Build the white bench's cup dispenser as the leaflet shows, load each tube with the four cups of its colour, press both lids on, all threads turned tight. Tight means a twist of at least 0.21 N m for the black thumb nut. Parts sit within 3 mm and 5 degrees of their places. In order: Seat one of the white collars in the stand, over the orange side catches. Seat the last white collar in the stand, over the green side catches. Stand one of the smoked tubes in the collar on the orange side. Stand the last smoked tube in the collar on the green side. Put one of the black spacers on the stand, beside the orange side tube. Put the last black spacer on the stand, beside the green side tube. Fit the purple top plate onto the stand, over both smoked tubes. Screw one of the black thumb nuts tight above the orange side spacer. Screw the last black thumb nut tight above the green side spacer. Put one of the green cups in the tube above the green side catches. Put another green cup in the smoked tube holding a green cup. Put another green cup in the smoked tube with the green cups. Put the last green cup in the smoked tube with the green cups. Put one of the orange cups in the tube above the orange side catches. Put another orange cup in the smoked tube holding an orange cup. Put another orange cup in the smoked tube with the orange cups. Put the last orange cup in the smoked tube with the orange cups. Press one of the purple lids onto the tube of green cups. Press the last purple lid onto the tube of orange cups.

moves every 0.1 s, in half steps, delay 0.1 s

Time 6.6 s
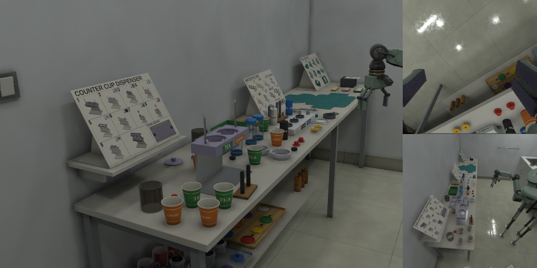C517 R689611693500600500407500462120e770575660

hold
R500494500
R500480500e500482500
R500464500e500464500
R500454500e500454500
R500456500e500456500
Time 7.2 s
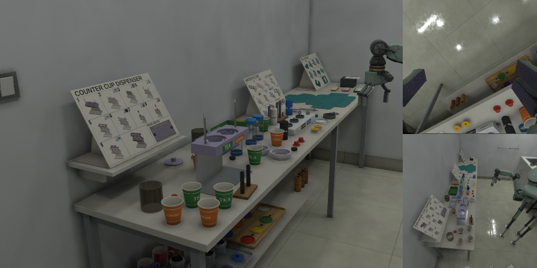C517 R689605693500600500407500462120e769571660

R500464500e502460501
R500480500
R500496500
hold
hold
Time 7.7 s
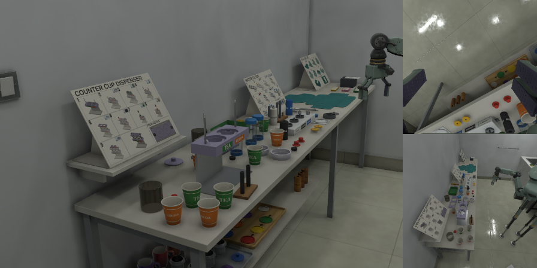C517 R689600693500600500407500462120e769564660

hold
R522512494500506500492
R548528489500512500500
R571542484500518500500
R586550481500522500500
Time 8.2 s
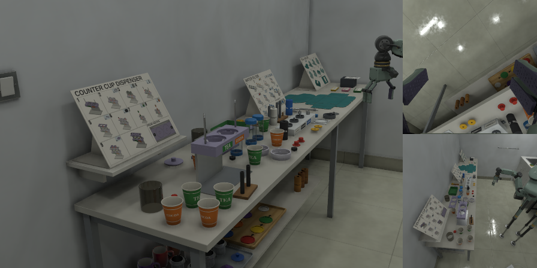C517 R696603691500600500405500468113e774565658

R591554479500524500500
R593556478500524500500e577532434
R593556478498524499500e572532430
R596556477498524499500e571536423
R593556478500524500500e560536423
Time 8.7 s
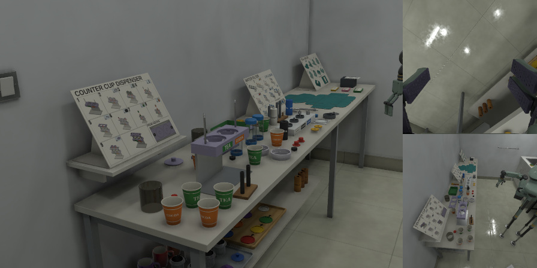C517 R720618686500600500401500489112e794574642

R593556478500524500500
R595556479498524499500
R593554478498524499500
R591554479501524498500
R589554478501522498500
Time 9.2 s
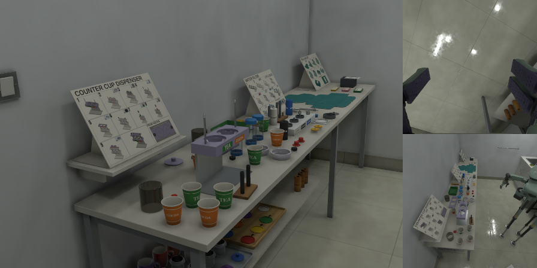C517 R745633680499600500401499511112e809585621

R572542482498518499500
R553532487498514499500
R531518493501508498500
hold
hold
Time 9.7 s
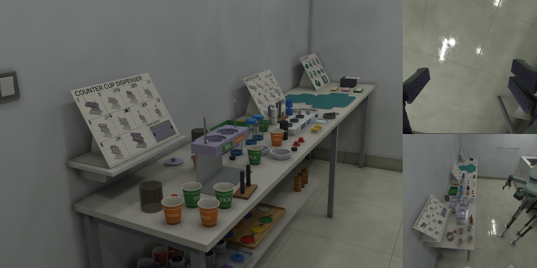C517 R760642677500600500403499524112e814592605

hold
hold
hold
B505502505
B513506513
B522510522
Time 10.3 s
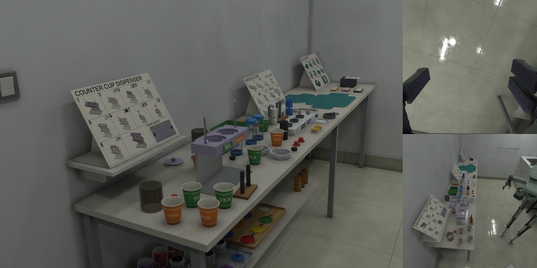C517 R759642677500600501403500523112e813592606

B531515530
B540519539
B547523546
B552526552
B557528557
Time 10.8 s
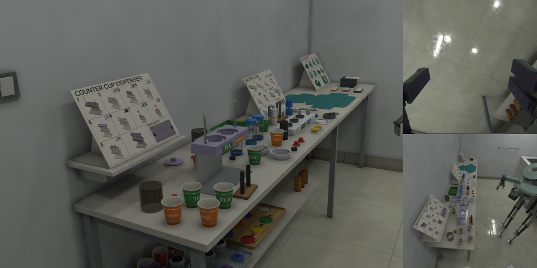C517 R727642690500600500401500512112e790592626

B560530559
B562531562
B563532563
B561531561
B560531560
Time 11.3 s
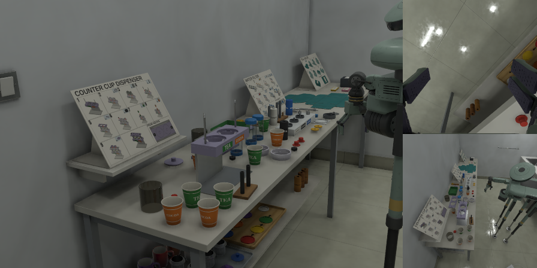C517 R666642704500600500401500489112e742592655

B556529557
B550525551
B545522545
B539518539
B530514530
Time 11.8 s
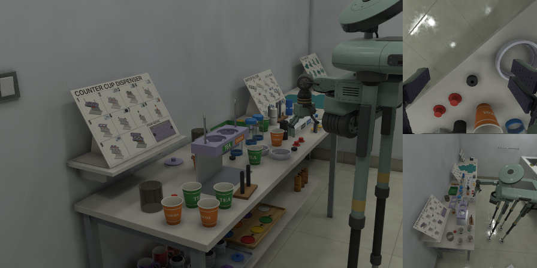C517 R611642705500600500405500470112e694592672

B521510522
B512506512
hold
hold
hold
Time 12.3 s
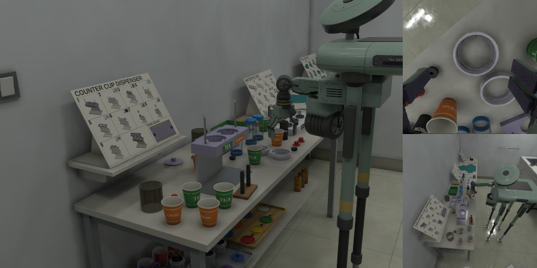C517 R591642702500600500407500463112e677592675

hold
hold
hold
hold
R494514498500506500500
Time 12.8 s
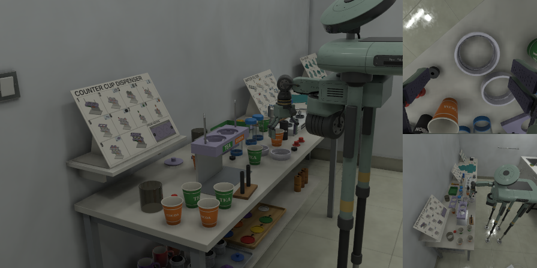C517 R592642702500600500407500464112e677592675

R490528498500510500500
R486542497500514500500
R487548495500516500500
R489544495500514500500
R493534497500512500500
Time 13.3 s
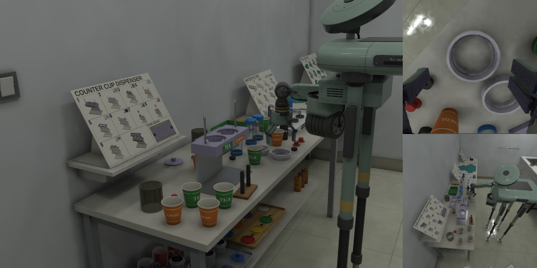C517 R589651701500600500403500474112e676595676

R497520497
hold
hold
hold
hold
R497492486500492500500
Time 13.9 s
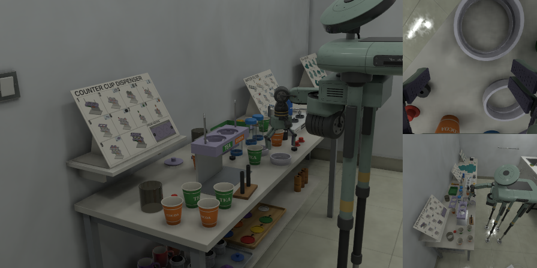C517 R588654701500600500402500478112e675597677

R495488470500482500500
R496492457500472500500
R496498453500466500500
R492504451500466500500
R490506457498470499500
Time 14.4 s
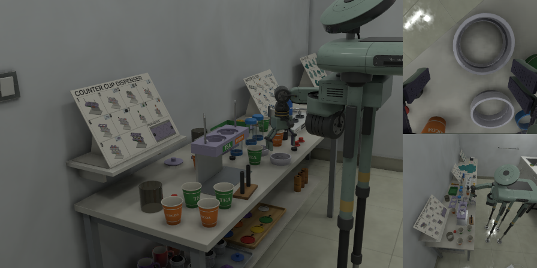C517 R587653693500600500408500460112e676597676

R490508468498478499500
R492506484
R495504491
hold
R500500500500498500500
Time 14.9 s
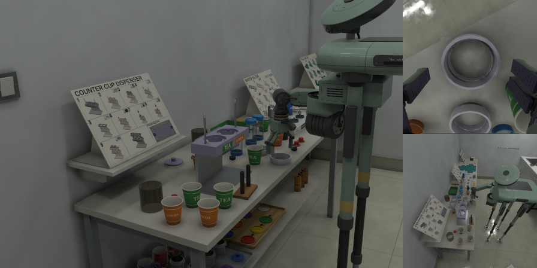C517 R585654686500600500416500446112e675597678

hold
hold
R500518500
R500538500
R498542499
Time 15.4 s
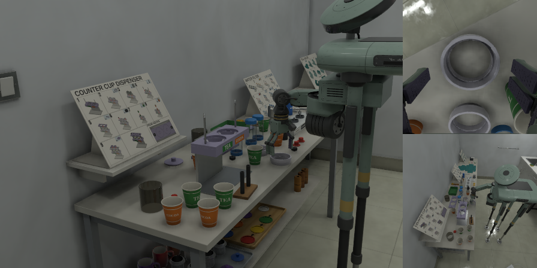C517 R585656686500600500416500446112e675598678

R500532500
R500518500
hold
hold
R500500500499500502468
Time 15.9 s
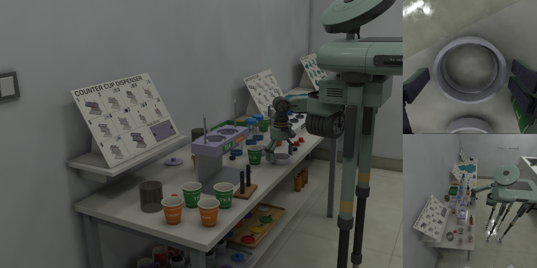C517 R585663686500600500416500446112e675601678

hold
hold
hold
hold
hold
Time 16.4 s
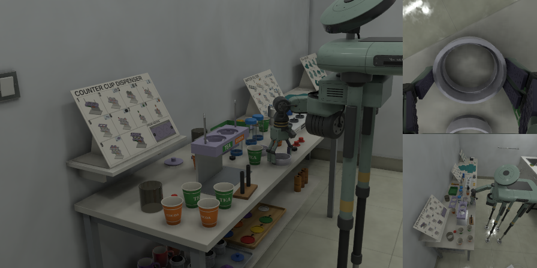C517 R585663686500600500416499446095e675602677

hold
hold
hold
hold
R499480497500502500500
R498458495500506500500
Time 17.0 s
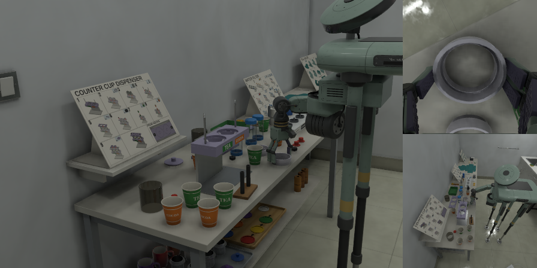C517 R585663686500600500416499446094e675602677

R492434477500514500500
R486420462500524500500
R483412452500532500500
R481408447498534499500
R479406446498534499500
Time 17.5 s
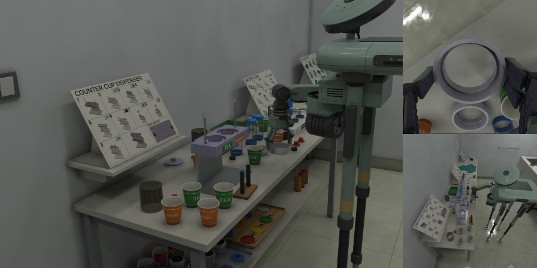C517 R583645679499600501408499460094e673591678

R475408446498534499500
R468414446497532501500
R458416446497530501500
R444424447497526501500
R432432446498520499500e411448537
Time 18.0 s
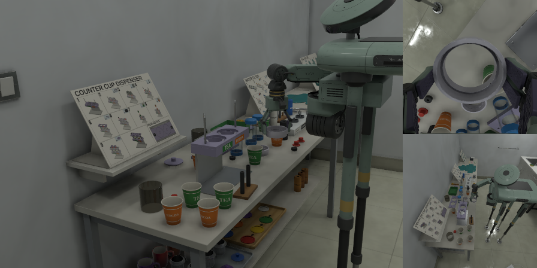C517 R575622665499600501401499489094e664572680

R421448450498514499500e386480557
R408460455497510501500e375482550
R401470461499508502500e369482539
R397476466499508502500e365494533
R397484477499510502500e373500523
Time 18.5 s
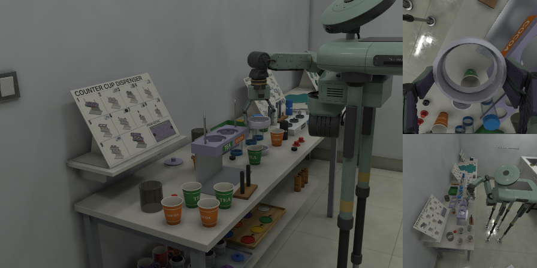C517 R554608652500600500400500502094e634562691

R396490490499516502500e382506514
R397498503501520503500e395512508
R408506512501522503500e418508501
R441518512501516503500
R471524507501510503500
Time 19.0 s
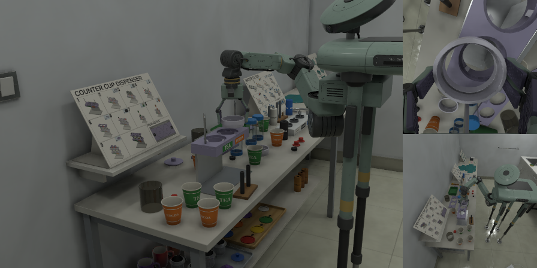C517 R530606650500600500401500514094e605563694

R490518504
R497508501
hold
hold
hold
